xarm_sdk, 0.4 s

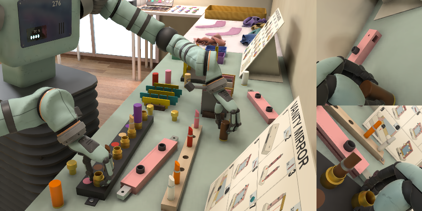R 458 -188 36, 0 0 -100, 98 18 0, 19, tips 12 21 105, 21 53 105, 5 52 105. L 615 194 43, 0 0 -100, -98 20 0, 19, tips 13 -22 104, 20 -55 105, 5 -53 105. Base. Camera 889 -613 513, -48 76 -43, 84 54 1
right.set_servo_cartesian([457.8, -188.0, 36.1, -179.9, 0.0, 100.1])
right.set_gripper_position(199)
right.move_thumb(12.3, 21.1, 104.6)
right.move_index(20.6, 53.1, 105.2)
right.move_middle(5.1, 52.0, 105.4)
left.set_servo_cartesian([615.4, 193.8, 43.4, -179.9, 0.1, -101.5])
left.set_gripper_position(200)
left.move_thumb(12.8, -22.3, 104.2)
left.move_index(19.9, -54.7, 105.4)
left.move_middle(4.9, -53.0, 105.1)
base.move(0.0, 0.0, 0.0)

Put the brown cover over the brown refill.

right.set_servo_cartesian([458.2, -187.2, 36.6, -179.8, 0.1, 100.1])
right.set_gripper_position(255)
right.move_thumb(12.1, 18.6, 104.8)
right.move_index(20.7, 56.7, 105.3)
right.move_middle(5.1, 55.6, 105.7)
left.set_servo_cartesian([575.7, 155.2, 82.4, -179.9, 0.1, -101.5])
left.set_gripper_position(46)
left.move_thumb(13.6, -33.6, 102.0)
left.move_index(18.9, -48.5, 103.7)
left.move_middle(4.8, -48.0, 103.2)
base.move(0.0, 0.2, 0.0)
